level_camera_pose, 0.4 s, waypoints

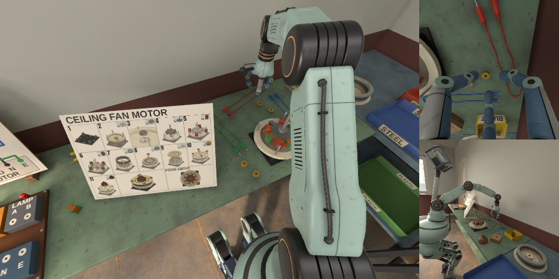R 210 523 639, -1 100 0, 18 0 98, 42, tips 0 -29 147, 25 15 146, -25 14 146. Base. Head -25 55. Camera 623, 0 82 57, 100 0 0
R553631410499600500518500598042t500500500i500500500m500500500 B500500500 E500500

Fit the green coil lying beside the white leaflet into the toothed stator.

R530604392502600508504492600042 E499500
